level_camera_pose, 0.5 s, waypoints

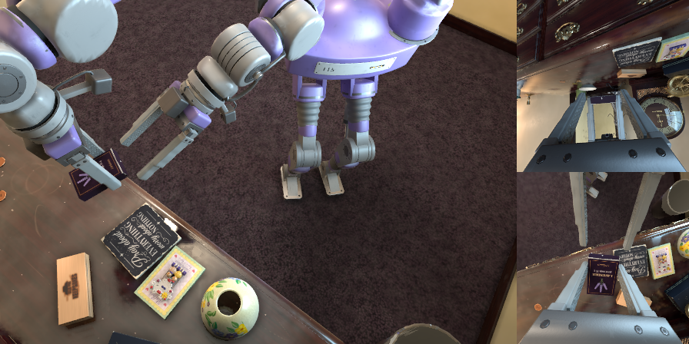R -230 499 280, 15 99 8, 53 -1 -85, 54. L -185 503 307, -73 53 -44, 52 0 -85, 66. Camera 616, 3 87 49, 100 -4 0
R442625320515599508553499415054 L454626327427553456552500415066

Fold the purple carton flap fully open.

R442625320515599508552499415050 L450626325428553455552499415062
